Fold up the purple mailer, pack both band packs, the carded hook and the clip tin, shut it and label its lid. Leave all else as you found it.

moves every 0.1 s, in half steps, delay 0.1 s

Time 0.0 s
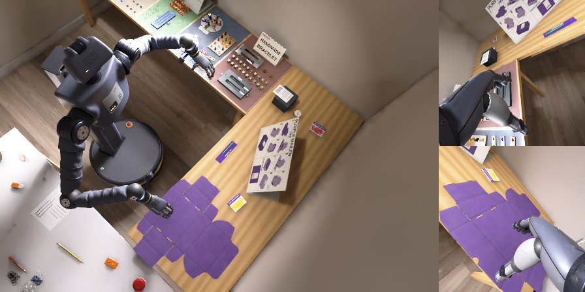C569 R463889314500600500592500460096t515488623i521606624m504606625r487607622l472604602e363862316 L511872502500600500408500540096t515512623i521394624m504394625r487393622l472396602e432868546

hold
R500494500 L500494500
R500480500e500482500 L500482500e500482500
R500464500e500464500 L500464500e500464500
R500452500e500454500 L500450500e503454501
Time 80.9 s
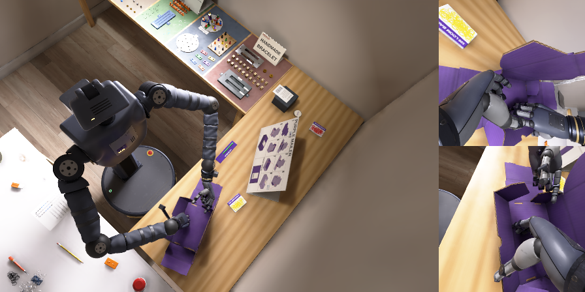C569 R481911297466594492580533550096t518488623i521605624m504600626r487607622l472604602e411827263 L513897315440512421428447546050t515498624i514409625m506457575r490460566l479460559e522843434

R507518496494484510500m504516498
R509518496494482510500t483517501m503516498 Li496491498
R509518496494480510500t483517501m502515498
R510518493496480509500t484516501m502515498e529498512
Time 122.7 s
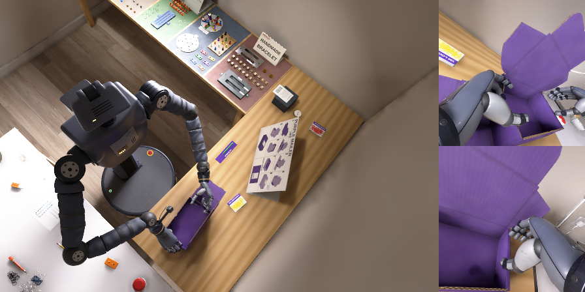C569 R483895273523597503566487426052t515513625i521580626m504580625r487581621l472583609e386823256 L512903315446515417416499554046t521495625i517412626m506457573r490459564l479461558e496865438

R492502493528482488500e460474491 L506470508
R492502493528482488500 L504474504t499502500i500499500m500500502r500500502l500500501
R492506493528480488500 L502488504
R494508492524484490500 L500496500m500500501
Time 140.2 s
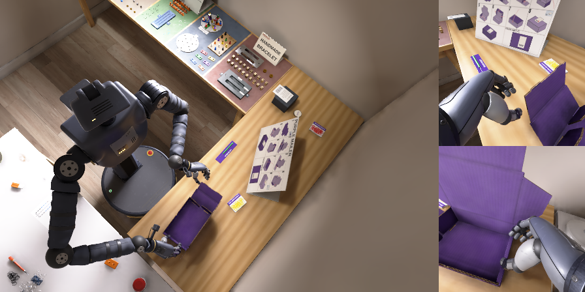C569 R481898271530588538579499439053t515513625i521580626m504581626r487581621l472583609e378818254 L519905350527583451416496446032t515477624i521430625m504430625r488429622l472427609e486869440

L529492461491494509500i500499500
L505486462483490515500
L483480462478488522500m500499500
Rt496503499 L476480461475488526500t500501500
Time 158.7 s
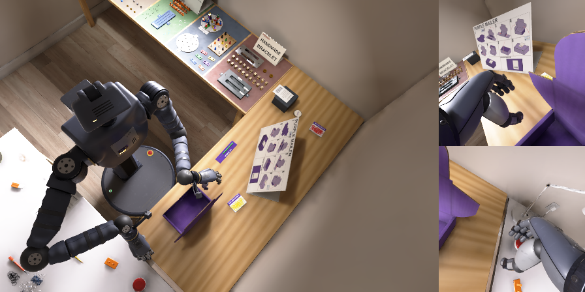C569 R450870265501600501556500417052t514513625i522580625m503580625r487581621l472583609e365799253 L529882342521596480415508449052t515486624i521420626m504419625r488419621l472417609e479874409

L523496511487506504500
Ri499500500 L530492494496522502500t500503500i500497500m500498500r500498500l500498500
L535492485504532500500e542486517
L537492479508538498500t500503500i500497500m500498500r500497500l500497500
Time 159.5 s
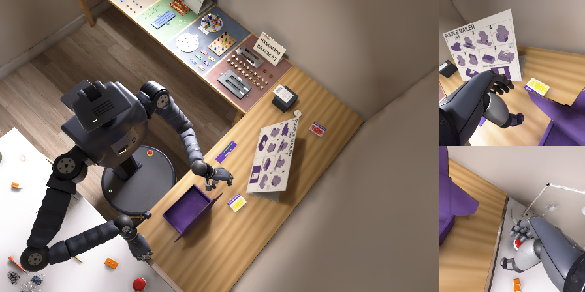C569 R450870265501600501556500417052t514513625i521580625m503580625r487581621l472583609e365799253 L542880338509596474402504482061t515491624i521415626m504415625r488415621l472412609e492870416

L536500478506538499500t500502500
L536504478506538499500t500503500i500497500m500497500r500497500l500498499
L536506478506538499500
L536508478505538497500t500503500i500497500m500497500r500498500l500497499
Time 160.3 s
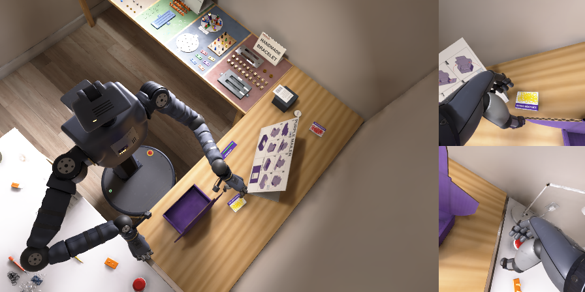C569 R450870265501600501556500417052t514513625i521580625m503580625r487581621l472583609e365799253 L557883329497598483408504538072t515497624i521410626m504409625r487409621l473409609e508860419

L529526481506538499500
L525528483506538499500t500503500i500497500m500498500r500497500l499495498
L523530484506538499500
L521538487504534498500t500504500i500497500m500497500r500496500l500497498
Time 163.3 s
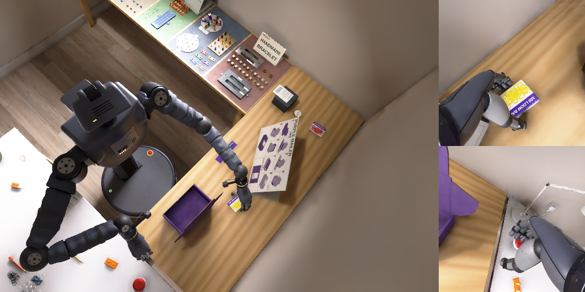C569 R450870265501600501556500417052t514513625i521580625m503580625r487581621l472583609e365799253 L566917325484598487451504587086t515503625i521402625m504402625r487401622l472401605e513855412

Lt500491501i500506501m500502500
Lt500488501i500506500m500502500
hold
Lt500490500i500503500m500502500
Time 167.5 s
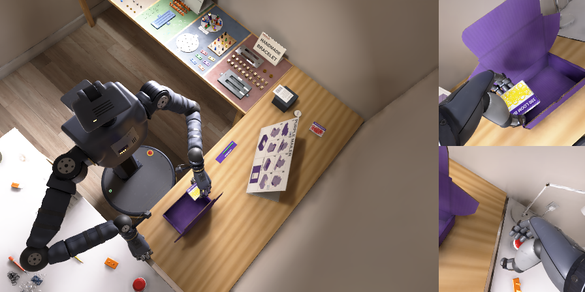C569 R450870265501600500556500417052t514513625i521580625m503580625r487581621l472583609e365799253 L504884330485598485444504583067t516494625i521411625m504413625r488415622l472415609e496866433

L432506413500496500500
L439516410
L447526412500498500500
L465550430
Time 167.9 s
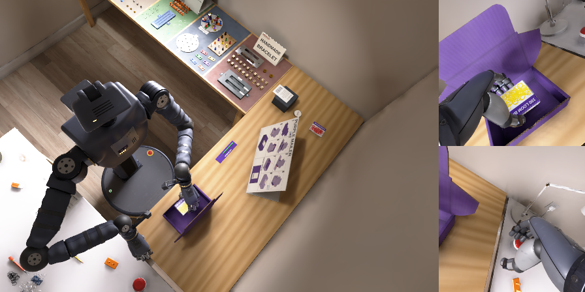C569 R450870265501600501556500417052t514513625i521580625m503580625r487581621l472583609e365799253 L491888311485598485442503581067t516494625i521411625m504413625r488415622l472415609e488871413

L483572453e497500477
L495584476498498501500t500489499i500508500r500501500e510496502
L505584493
L506578499
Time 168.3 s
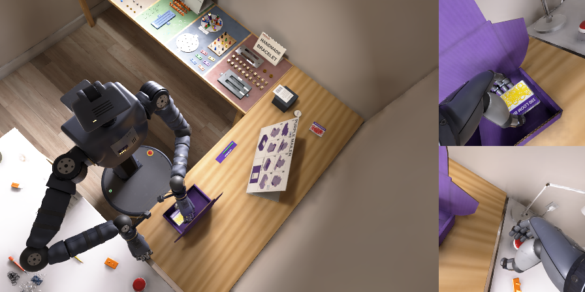C569 R450870265501600501556500417052t514513625i521580625m503580625r487581621l472583609e365799253 L489904304485598485441503581067t516493625i521411625m504413625r488415622l472415609e487871411

L504570500
L500552500
L500532500
L500514500
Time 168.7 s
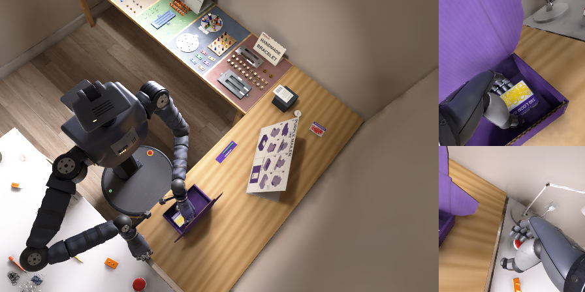C569 R450870265501600501556500417052t514513625i521580625m503580625r487581621l472583609e365799253 L489915304485598485441503581067t515493624i521411625m504413625r488415622l472415609e485872412

L501504502
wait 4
Lt500495500i500504500m500501500
Lt500501500i500501500m500501500r500501500
Lt500502500i500498500m500498500r500498500l500498500
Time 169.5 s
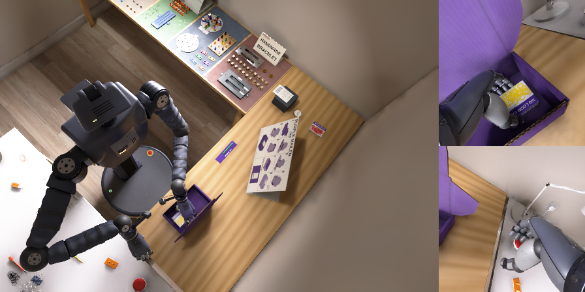C569 R450870265501600501556500417052t514513625i521580625m503580625r487581621l472583609e365799253 L490916304485598485441504581068t515494624i521411625m504413625r488415622l472415609e485872412

Lt500502500i500497500m500497500r500497500l500497500
Lt500503500i500496500m500495500r500495500
Lt500506500i500495500m500494500r500491500l500492498
Lt500506500i500498500m500494500r500493500
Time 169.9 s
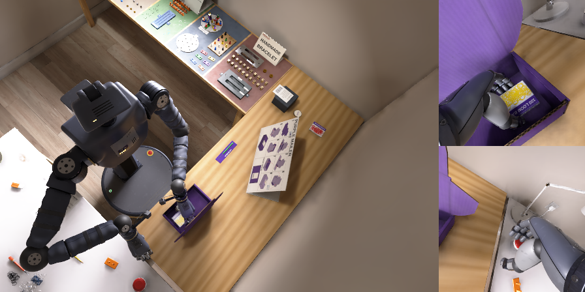C569 R450870265501600501556500417052t514513625i521580625m503580625r487581621l472583609e365799253 L490916304485598485441503581075t515498624i521406625m504408625r488410622l472410609e485872412

Lt500505500m500495500l500495498
Ll500498499
Lt500499500
hold
Lt500493501i499503500m500502500
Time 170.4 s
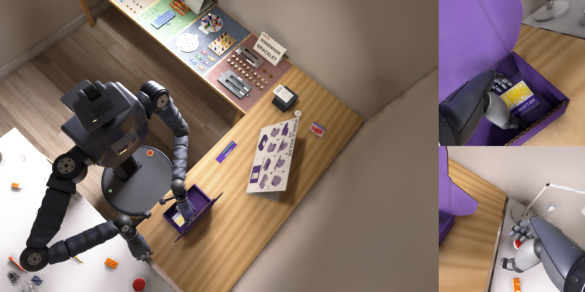C569 R450870265501600501556500417052t514513625i521580625m503580625r487581621l472583609e365799253 L490916304485598485441503581082t515502624i521406625m504404625r487406622l472404607e485872412

L500496500t500489501i499505501m500504500
L500488500t500488501i500506501m500505500
L500466500t499503499i500498500m500501500
L496436502t499508499i500496499m500499500
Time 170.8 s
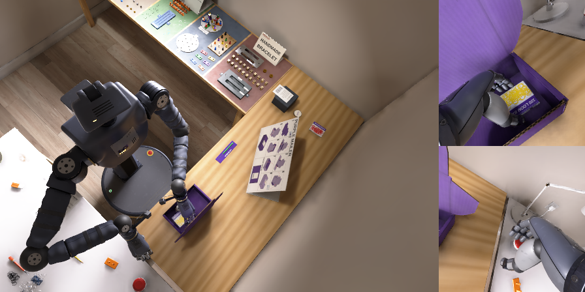C569 R450870265501600501556500417052t514513625i521580625m503580625r487581621l472583609e365799253 L489913304485598485441503581068t515492625i521410626m504408625r487406622l472404607e485872412

L497414504m500498500e520492490
L497408504t500504500e522490487
L505414518502500499500t501500500i500501500m500501500l500501501e522490495
L516422541502498499500i500501500m500501500e524492517
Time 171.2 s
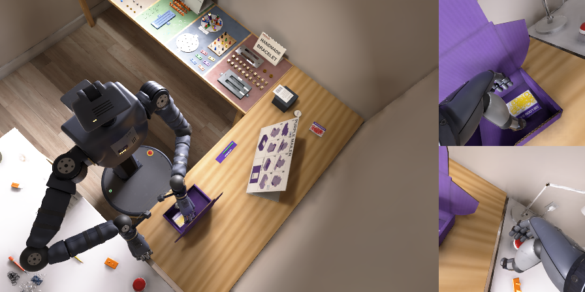C569 R450870265501600501556500417052t514513625i521580625m503580625r487581621l472583609e365799253 L489894306485598485441504580080t515501624i521406625m504406625r487406622l472404607e489871411

L531440567504490498500t500497500i500502500r500501500e524494539
L543460586505480497500t500493501i500505501m500502500e516496555
L548478595508472498500t500498500i500502500m500501500r500502500l500501501e509494563
L551488597510468497500t500494500i500503500m500502500
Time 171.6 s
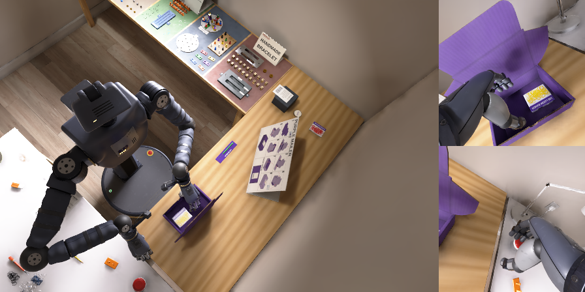C569 R450870265501600501556500417052t514513625i521580625m503580625r487581621l472583609e365799253 L498884323489598486431502572072t515496625i521410626m504408625r488407622l472405607e493869421

L553494596510468497500t500501500i500499500m500501500r500502500l500502501
L553498596509470496500t500495500i500503500m500503500r500502500
L554500598511470495500t500501500i500501500m500502500r500502500l500501500
L555502600512468496500i500501500
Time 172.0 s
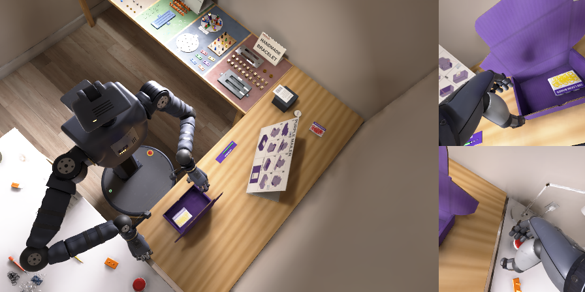C569 R450870265501600501556500417052t514513625i521580625m503580625r487581621l472583609e365799253 L509883344494599491416500555067t515493625i521412626m504410625r488409622l472408608e493867437

L556504597510468497500t500500499i500501500m500501500r500502500
L555506596509468496500t500501500i501500500e502472571
L553506596509468496500t500499500i500501500m500501500r500502500l500501501
L553506596509468496500m500502500l500502501
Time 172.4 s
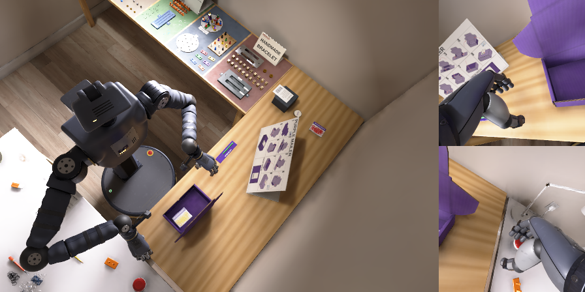C569 R450870265501600501556500417052t514513625i521580625m503580625r487581621l472583609e365799253 L521884365498600496406500533068t515494625i521412626m504411625r488411622l472409608e492861452

L542506575507476496500l500501501
L521504537m500501500
hold
L501500497502500499500
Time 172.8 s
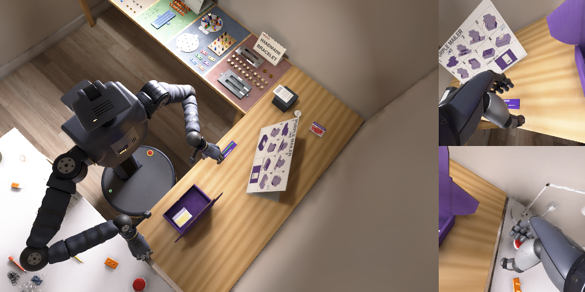C569 R450870265501600501556500417052t514513625i521580625m503580625r487581621l472583609e365799253 L526885375500600499403500523066t515494625i521412626m504413625r488412622l472411609e491858459

hold
hold
L498500501 B500500499
B500500494
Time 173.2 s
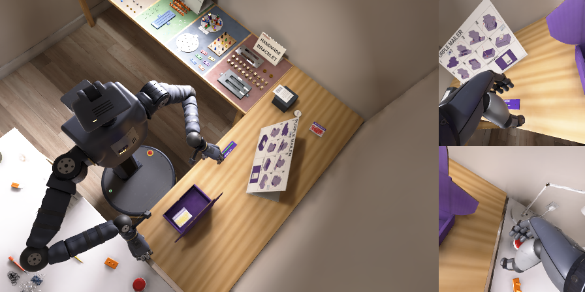C569 R450870265501600501556500417052t514513625i521580625m503580625r487581621l472583609e365799253 L526885375500600500403500523066t515494625i521412626m504413625r488412622l472411609e491858458

B499500488
B499500480
B498500474
R497500499500502500500 L499498498 B498500468
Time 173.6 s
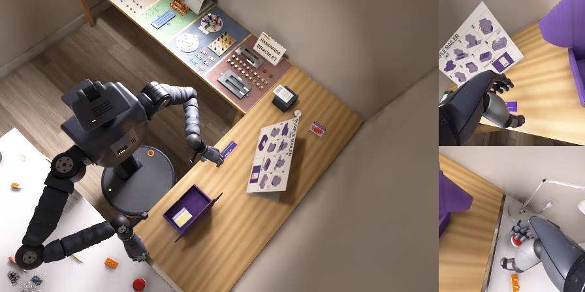C569 R443870263500600501552500415052t514513625i521580625m503580625r487581621l472583609e357799255 L525885369500600500404500528066t515494625i521412626m504413625r488412622l472411609e495858454

B498500462
B498500456
B497500451
R498500501 L499500498 B496500446
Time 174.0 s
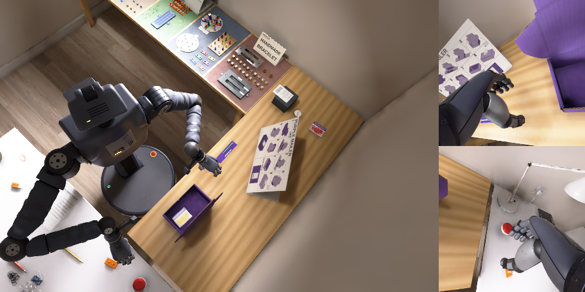C569 R427870260500600501540500408052t514513625i521580625m503580625r487581621l472583609e341799263 L521885355500600500408500540066t515494625i521412626m504413625r488412622l472411609e502858443

B496500440
B496500436
B495500432
B495500428
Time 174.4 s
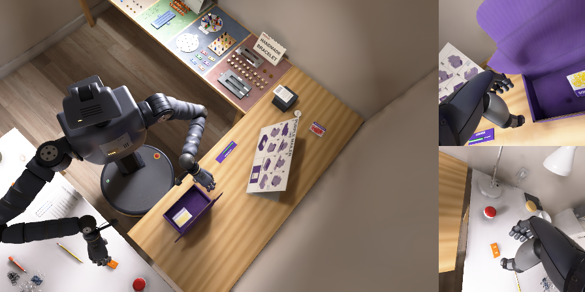C569 R401870260501600500522500403052t514513625i521580625m503580625r487581621l472583609e317799279 L512885335500600500417500556066t515494625i521412626m504413625r488412622l472411609e509858426

B495500424
R498500501 B495500421
B495500418
B495500415
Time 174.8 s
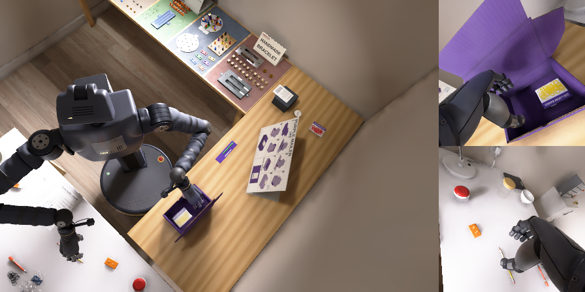C569 R371870266501600500499500400052t514513625i521580625m503580625r487581621l472583609e294799304 L496885314500600500432500574066t515494625i521412626m504413625r488412622l472411609e514858402

B494500414
B494500413
L498500501 B494500412
B494500412
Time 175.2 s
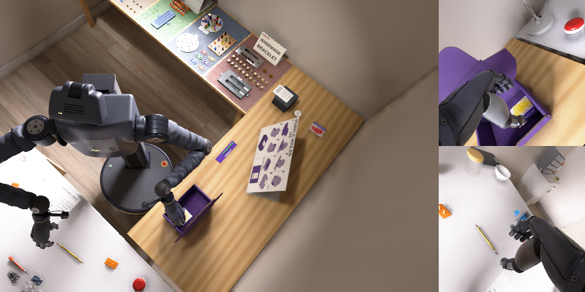C569 R340870281501600500474500403052t514513625i521580625m503580625r487581621l472583609e275799337 L473885295500600500453500588066t515494625i521412626m504413625r488412622l472411609e513858376

L500500500 B494500412
R500498500 B494500413
B494500414
B495500416
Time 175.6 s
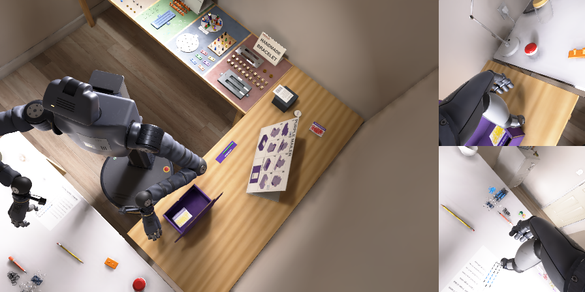C569 R314870303501600500450500413052t514513625i521580625m503580625r487581621l472583609e265799374 L446885283500600500477500597066t515494625i521412626m504413625r488412622l472411609e505858352

B495500418
B495500422
B495500425
B495500429
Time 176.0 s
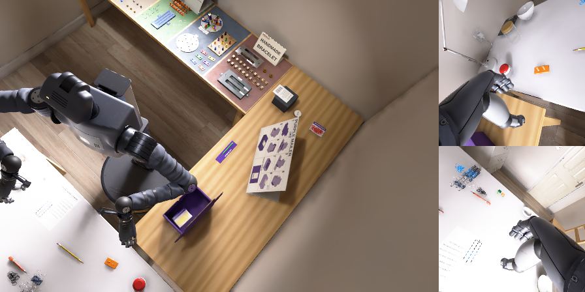C569 R296870328501600500432500427052t514513625i521580625m503580625r487581621l472583609e265799409 L419885279500600500500500600066t515494625i521412626m504413625r488412622l472411609e493858331

B495500433
B495500438
R502500499 B496500442
L502500499 B496500448
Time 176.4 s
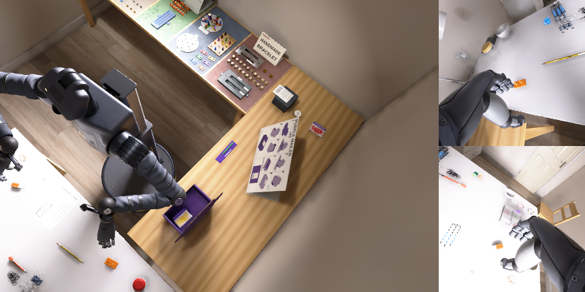C569 R286870352501600499419500441052t514513625i521580625m503580625r487581621l472583609e270799436 L398885280500600500519500598066t515494625i521412626m504413625r488412622l472411609e480858318

B497500453
B497500459
B498500465
L502500499 B498500472
